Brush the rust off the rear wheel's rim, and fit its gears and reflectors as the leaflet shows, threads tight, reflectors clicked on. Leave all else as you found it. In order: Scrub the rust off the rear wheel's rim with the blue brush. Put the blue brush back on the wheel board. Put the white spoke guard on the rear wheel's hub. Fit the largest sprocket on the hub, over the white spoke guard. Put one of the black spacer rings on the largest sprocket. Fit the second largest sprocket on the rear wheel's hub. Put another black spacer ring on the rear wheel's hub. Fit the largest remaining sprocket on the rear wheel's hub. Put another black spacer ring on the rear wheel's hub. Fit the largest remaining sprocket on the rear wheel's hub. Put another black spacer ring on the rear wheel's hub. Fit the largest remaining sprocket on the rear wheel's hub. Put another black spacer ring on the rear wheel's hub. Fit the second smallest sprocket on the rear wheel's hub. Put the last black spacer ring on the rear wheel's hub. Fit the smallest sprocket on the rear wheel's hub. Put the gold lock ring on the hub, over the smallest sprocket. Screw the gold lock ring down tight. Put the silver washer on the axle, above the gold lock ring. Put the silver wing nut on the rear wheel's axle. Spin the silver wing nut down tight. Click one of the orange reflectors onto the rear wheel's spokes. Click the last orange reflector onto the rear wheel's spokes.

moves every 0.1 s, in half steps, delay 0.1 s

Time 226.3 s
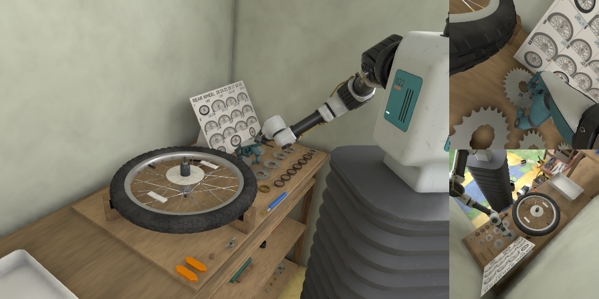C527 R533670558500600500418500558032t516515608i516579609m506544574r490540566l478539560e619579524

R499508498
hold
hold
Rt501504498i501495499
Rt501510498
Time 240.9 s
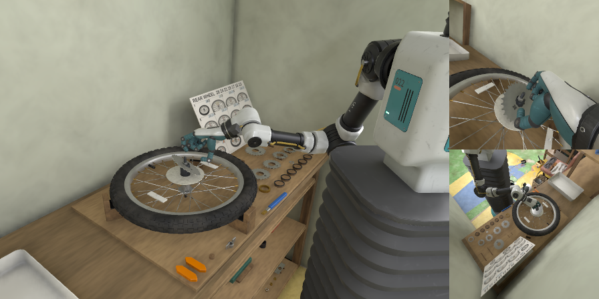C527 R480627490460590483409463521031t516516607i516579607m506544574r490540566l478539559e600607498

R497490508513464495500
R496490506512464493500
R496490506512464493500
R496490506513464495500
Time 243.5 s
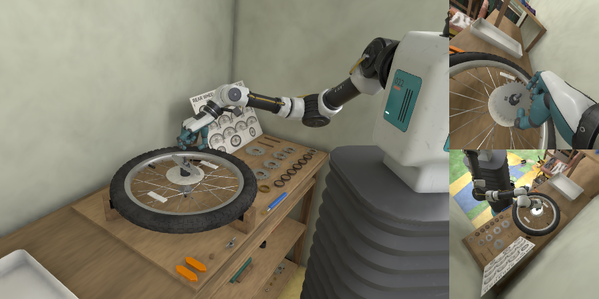C527 R478624495482598488420479444031t516515608i516580609m506544575r490540566l478539559e584591514

Rt499478515i505524513m499543547
Rt500478508i505516507m501557538
Rt499486502i506506502m502549517
Rt499494499i504502500m501524501
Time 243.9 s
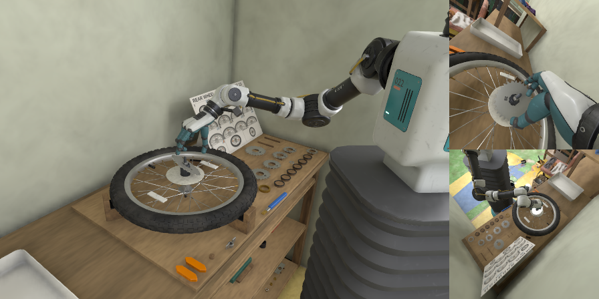C527 R478624495482598488420479444090t517492624i521604625m505590626r490540566l478539559e584591514

Rt498497499m500510499
hold
Ri500503499
R504494499502502499500t500508501i500496500m500495500
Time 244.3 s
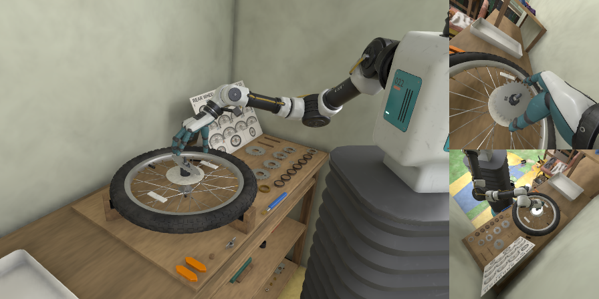C527 R478624495482598488420479444096t515488623i524603625m506606625r490540566l478539559e584591514

R506486498500508500500i500496500
R511490496498516501500i500497500
R517510494499524503500i500502499m500495500
R519528493499526503500
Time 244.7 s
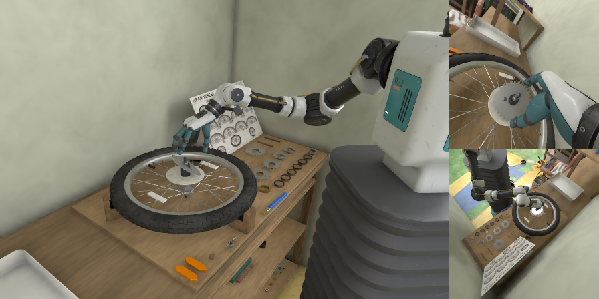C527 R480623495481598489416478451088t515496624i523596627m506601625r490540566l478539559e589591515

R514536492499520503500t500501500i501506498m501500500
R505532496t500506501m500499500
R498526494500504500500t500500501m500499500
R492518495t500499500i500503498
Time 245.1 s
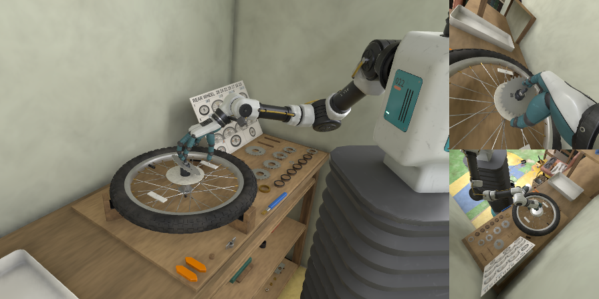C527 R482631494479597490411477461084t515499624i524597627m506599625r490540566l478539559e592596511

R492514495
R491508493
R492504495i500503498
R492500495i500504498
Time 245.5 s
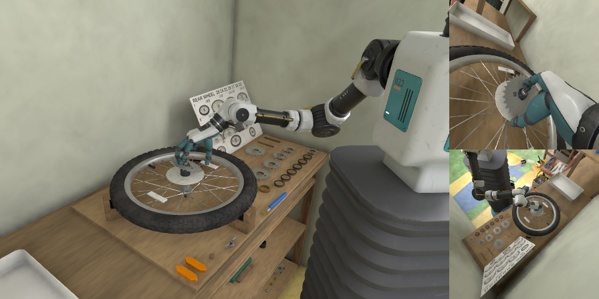C527 R480634493479597490411477462085t515497624i523595627m506597625r490540566l478539559e590599508

R493498494t500502501i500508498m500499500
R493498494t500508501i500505499m500496500r500500499l501500499
R493498494t500513502i500501500m500494500r500500497l501500497
R494498496t501518501i500495501m500492500
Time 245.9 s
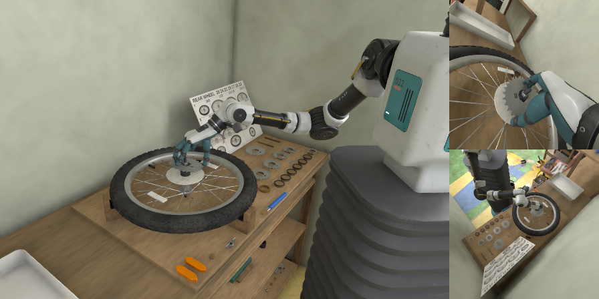C527 R478634493479597490411477462083t515500625i523600626m506595625r490540565l479539559e589600506

R494496496t500494499i501500499m500503500r500500501l500500502
R494496496i501500498m500506500l500500502
hold
Rl500500501
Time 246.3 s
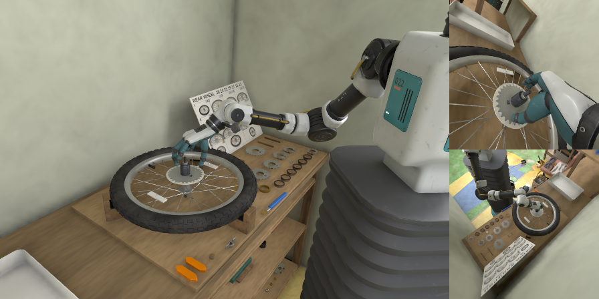C527 R477634492479597490411477462083t515499625i524597625m506596625r490540565l479539559e587600505

hold
hold
R506496500502500499500t500501500i500498501m500499500
R511492502502500495500
R511488502506500487500
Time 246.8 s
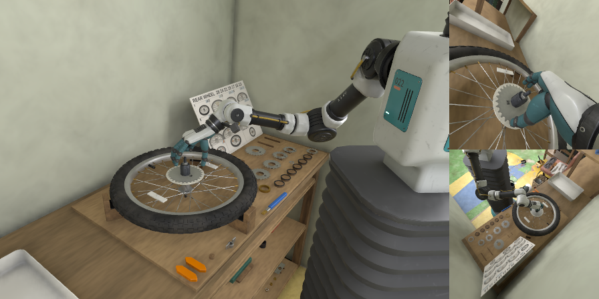C527 R478634492479597491410478462085t515497624i524597625m506597625r490540566l479539560e588600506

R504486500509500479500t500506500i500494500m500494500
R499486498510500477500t500512500i500490500m500488500
R496486495510500477500t500512500i500490500m500488500
R491490493507500484500t500511500i500490500m500488500
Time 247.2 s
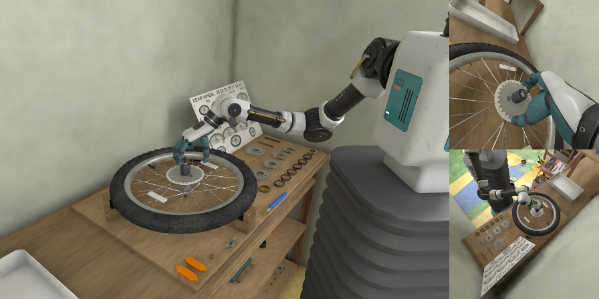C527 R479632493494600497408493461068t515505625i524588626m506588625r490540566l479539560e580601502

R486494491503500492500t500501500i500500499m500499500
R486496491t500510499i499495499m500495499r500500499l500500499
R486496491502500499500t500503500i500495500m500496500r500500501l500499500
R486496491t500504500
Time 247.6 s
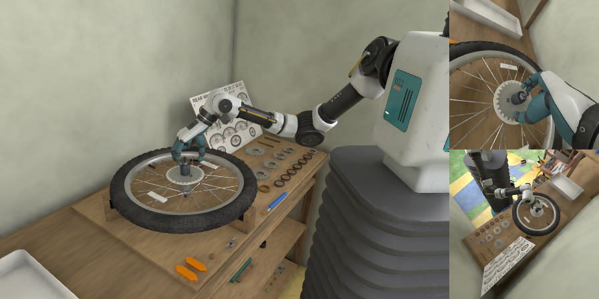C527 R476631492499600499408499461052t515514624i523582625m506581625r490540565l479539559e575602497

R486496491502498499500t500506500i500496500m500497500r500501500l501500500
R492496495t501517497i499492499m500492498r500500497l501501498
R497496497500500500500t500499500i500500499m501500500r500500499l500501500
Ri500502500r500500501l500500501
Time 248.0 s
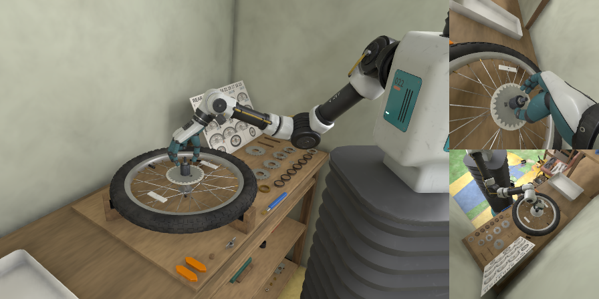C527 R473631491500600500408500460034t516525623i523574625m506574624r490540565l479539558e572602494

Rm500504501
hold
Rt500499500
hold
hold
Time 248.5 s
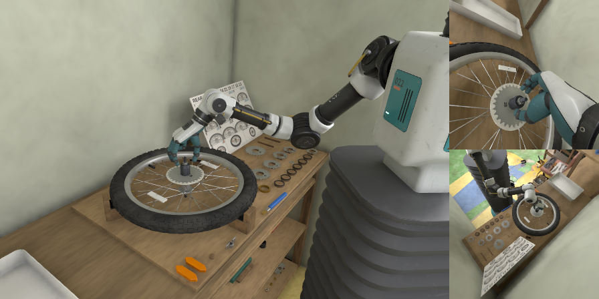C527 R473631491500600500408500460047t515516624i523578625m506577625r490540566l479539560e572602494

R520498507498514501500t500498500i500502500m500503500
R536498516497528499500
R548498520497536499500t500498500
R553500520498538501500
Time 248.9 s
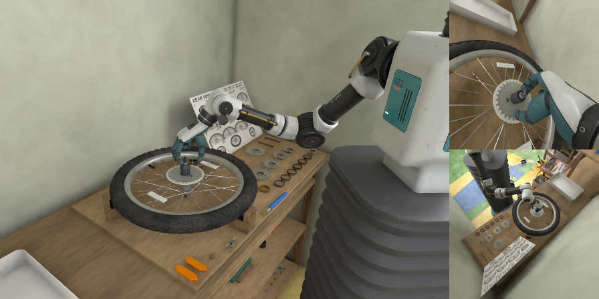C527 R479631494500600498403499476052t515514624i524581625m506582625r490540566l479539560e580602499

R559504520499538498500
R567508524500538496500i497490500m501496499
R572512532502540495500i495482501m500499500
R573520534502542495500i495487500
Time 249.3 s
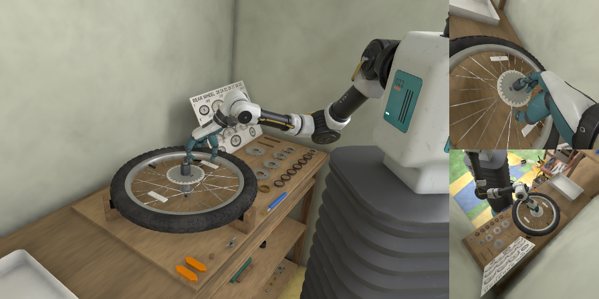C527 R492633498500600498400500503052t515514624i524580625m506580625r490540566l479539560e595601506

R567512524503540497500i499498500
R566508515506538498500i500502500
R566508515506540500500
R567508517504540500500
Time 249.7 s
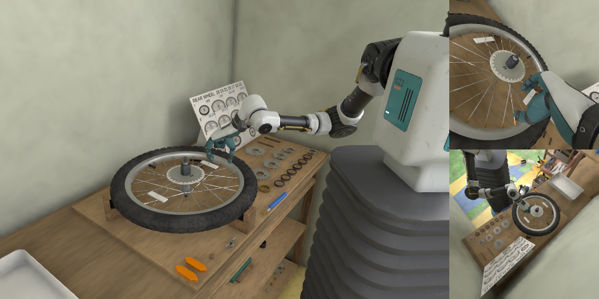C527 R506635503500600501405500532051t515514624i523579625m506580625r490540566l479539560e608597511

R565510520504538500500i500501500
R566512522505538502500
R566514522506538504500
R568514521506538504500
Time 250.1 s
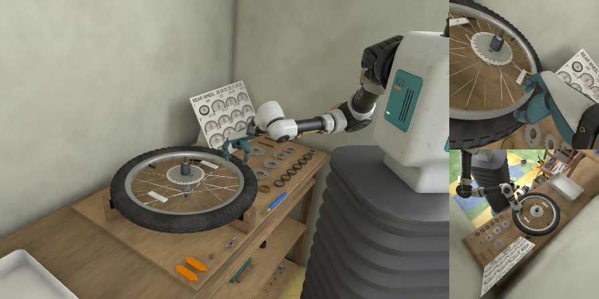C527 R521638508498600504418496557051t515514624i523580625m506580625r490540566l479539560e620593514

R568516521504538505500
R571522522501538504500
R571528522501538504500
R573532523501538502500
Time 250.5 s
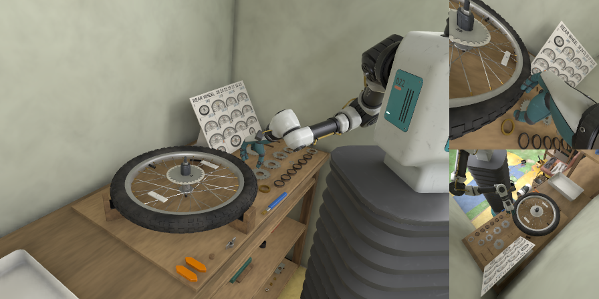C527 R536643513496600507437492578051t515514624i523580625m506580625r490540566l479539560e630588514

R577540522498538501500
R581546520496538500500
R580552519493538498500
R575552516492534497500
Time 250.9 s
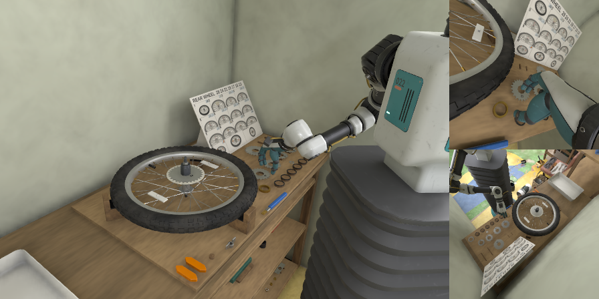C527 R553653518497600504461495592051t515514624i523580625m506580625r490540566l479539560e640584513

R559544509494526496500
R541530506496518495500
R520514501497510497500
hold
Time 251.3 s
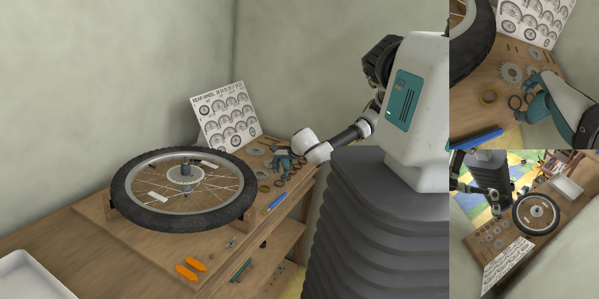C527 R563660520500600501475499597051t515514624i523580625m506580625r490540566l479539560e644584510

hold
hold
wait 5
R495498498
hold
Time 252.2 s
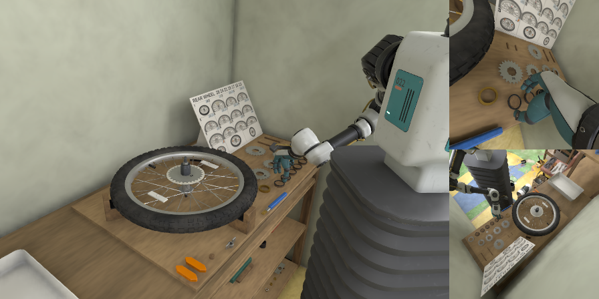C527 R563660520500600501475499597051t515514624i523580625m506580625r490540566l479539560e643584510

hold
hold
R499512496
R497524497
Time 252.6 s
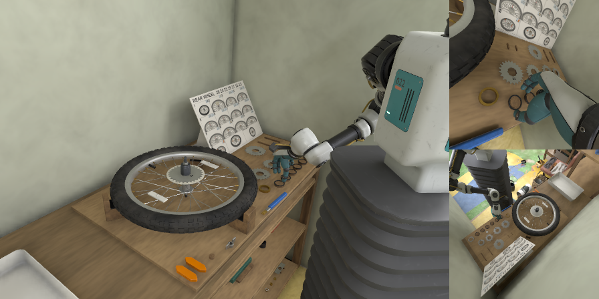C527 R562661520500600501475499597051t515514624i523580625m506580625r490540566l479539560e644585509

R495528498
R497524497
R497520497
R499518498
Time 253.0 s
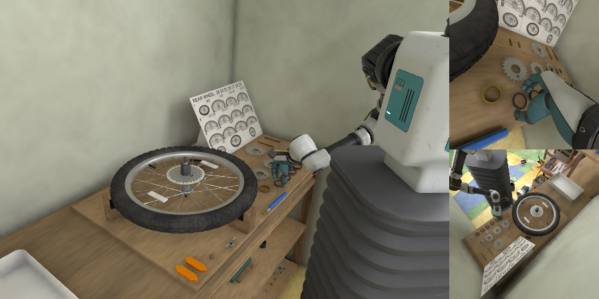C527 R562667520500600501475499597051t515514624i523580625m506580625r490540566l479539560e644591503

R499510498
hold
hold
Rt500506500i500494500m500494500
Rt500512500i500488500m500488500
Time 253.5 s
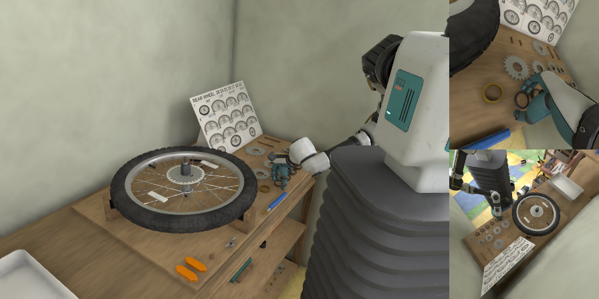C527 R562668520500600501475499597049t515515624i523579625m506579625r490540566l479539560e644592501

Rm500488500
Rt500505500i500498500m500498500r500500499l500500499
Rt501511498i500498499m500498498r500500497l500500498
Rt502519495i499495498m500495497l501500497
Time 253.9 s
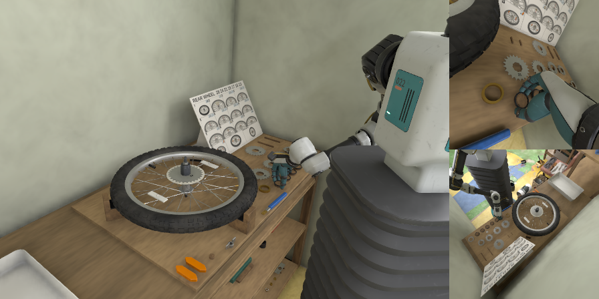C527 R562668520500600501475499597037t515521625i524572625m506573626r490540565l479539559e644592502

R497494499i499493498m500493497r500500497
R497480499t501518496i499489498m500489497r500500497l501501497
R497464497r500500497
R491454493500498500500r500500497l500500498
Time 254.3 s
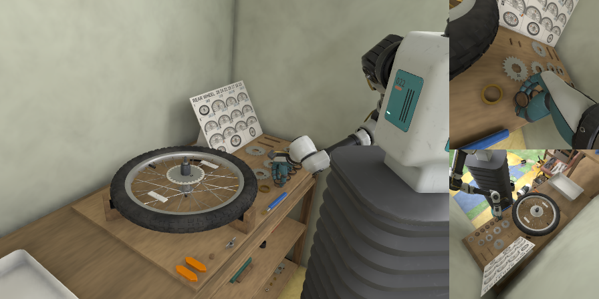C527 R562664520500600501475499597035t516522624i524572625m506573625r490540561l479540555e644589505

R480450488502494499500i498491498r500500497l500500498
R461444476501488497500
R444438466499482498500t501519495r500501497l500501498
R431436460499478498500
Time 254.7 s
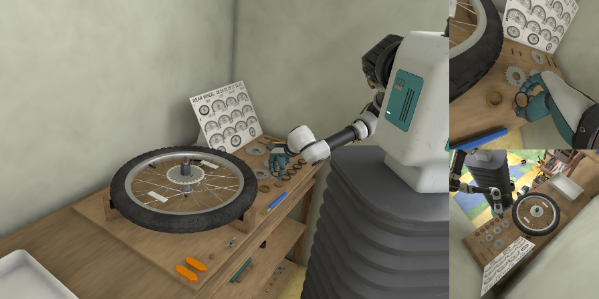C527 R554653516500600501467499594035t515522624i523571625m506572625r491540558l479540553e640588510

R427438461500476500500
R422440464500474500500i499491498r499501499l500501498
R418442465500472500500
R414446467500470500500
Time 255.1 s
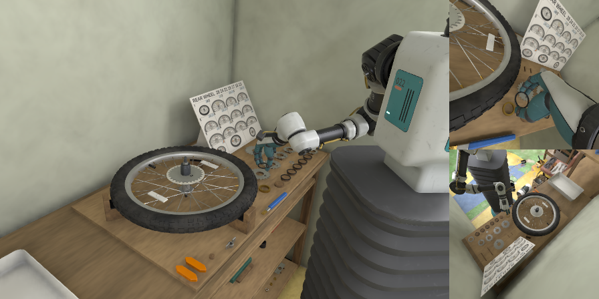C527 R538641509500600501450499587035t515522624i523571625m506572625r490542557l478541551e629596507

R415452468500470500500m500491498r500501499
R411456470500470500500
R408458471500468500500
R404462473502468499500
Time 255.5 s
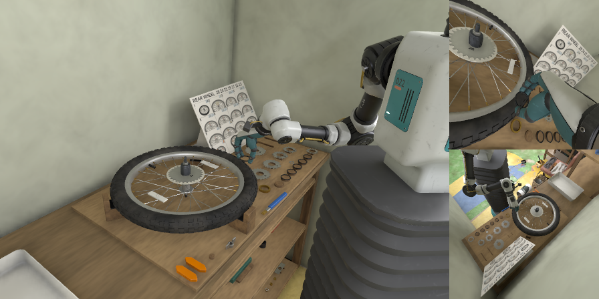C527 R520631503500600501432500573035t515522624i524571625m506572625r490542556l478542551e613606499

R404466473501468502500
R404470473501468502500
R405472475501466502500
R403476475501466502500
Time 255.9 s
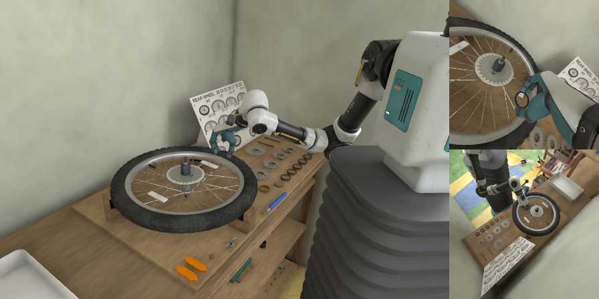C527 R500625498500600501416499555035t515522624i524572625m506572625r490542556l478542551e593611490

R403480475501468502500
R402484473499468503500
R409492475498468501500
R431510482500476500500
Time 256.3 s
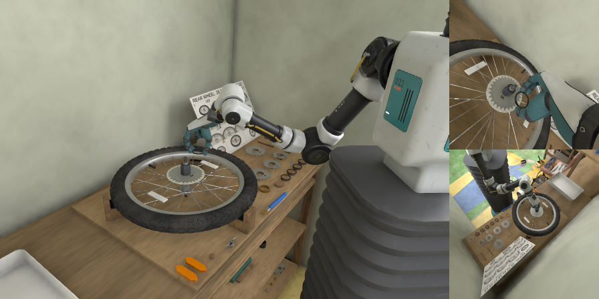C527 R479623493500600500406500533035t515522624i524572625m506572625r490542556l478542551e575609482

R457528489501486502500
R484536493499494503500
R499534496t500518495r500501500
R504520499501500502500
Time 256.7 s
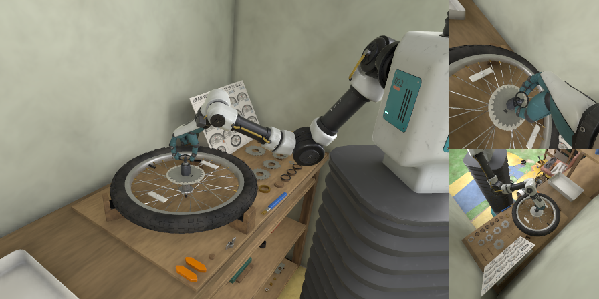C527 R473630491500600500404500527035t515522624i524572625m506572625r490543556l478542551e572609479

hold
R502498499
hold
hold
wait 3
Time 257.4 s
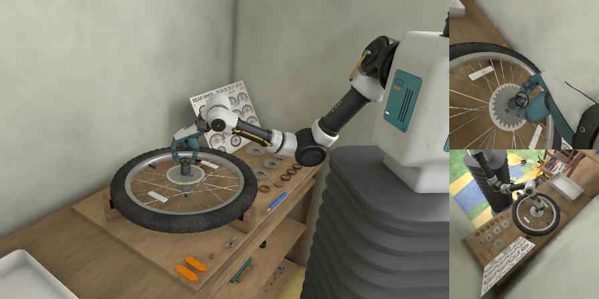C527 R473631491499600500404499527035t514522624i524571625m506573625r490543556l478542551e572609479

hold
hold
hold
R506496498
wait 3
R501496497
hold
Rt502518496m500490497
hold
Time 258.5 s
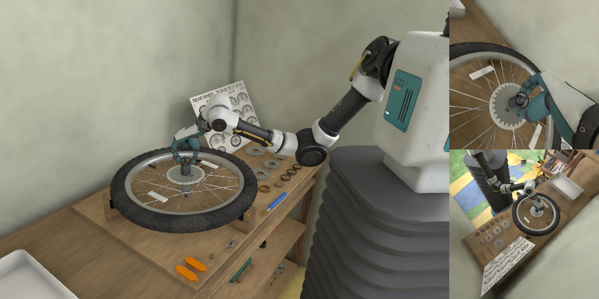C527 R474631491499600500404499527035t514522624i524571625m506573625r490543556l478542551e573609479

hold
R501506497
R499516498503498501500
R501518497
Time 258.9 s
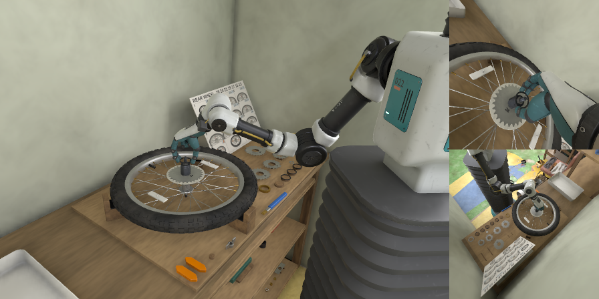C527 R474632491499600501404499527035t515522624i524571625m506572625r490543556l478542551e573610478

R501512497
R502510499
R502510499
R502512499
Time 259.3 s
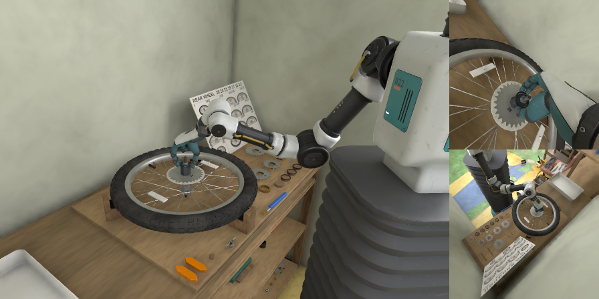C527 R473636491499600501403498526035t515522624i524571625m506572625r490543556l478542551e574610478

R501516497
R501520497
R501522497
R501514497
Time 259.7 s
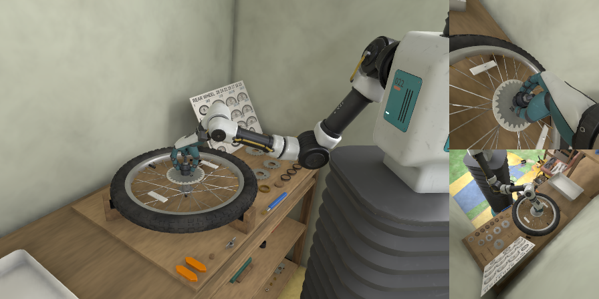C527 R473640491499600501403498526035t515522624i524571625m506572625r490543556l478542551e575611477

hold
hold
hold
Rt501509498i500496499m500495498
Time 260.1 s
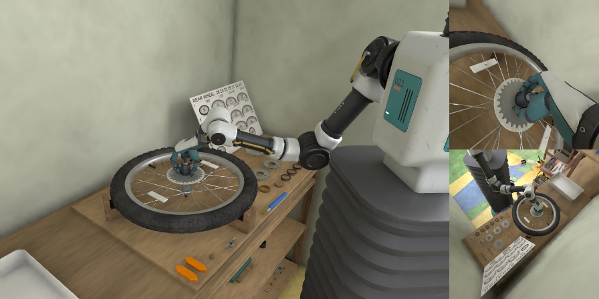C527 R473641491499600501403498526035t515522624i524571625m506572625r490543556l478542551e575611477

Rt501500500i500499500m500499500
Rt500498500i500502500m500502500
Rt500496500i500504500m500504500
Rt500493500i500508500m500507500r500499502l500499501
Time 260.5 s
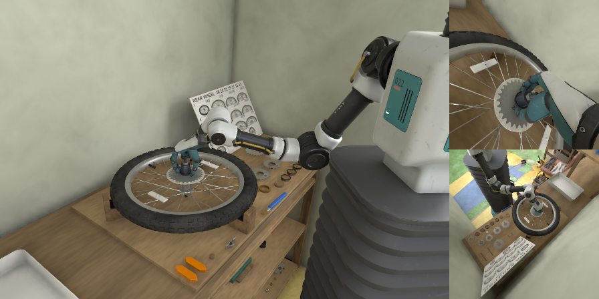C527 R473641491499600501403498526039t515520624i524573625m506574625r490543556l478542551e575611477

Rm500506500r500500504l500498505
Rt500496500i500504500r500499505l500499504
R502496499m500501500r500497505l501498504
R502486499r500497504l501499504
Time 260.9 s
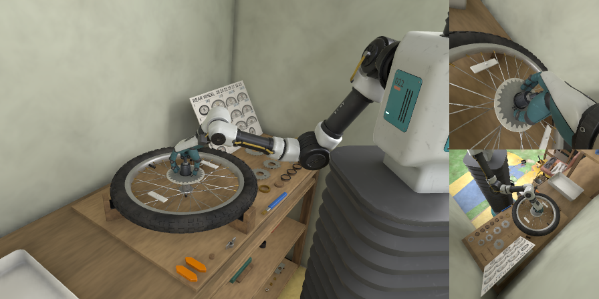C527 R473641491499600501403498526052t515514624i524580625m506580625r490542560l478540555e575611477

R502466499r500498503l501499504
R501442497r500500502
R501424497r500500502
R501424497l500500501
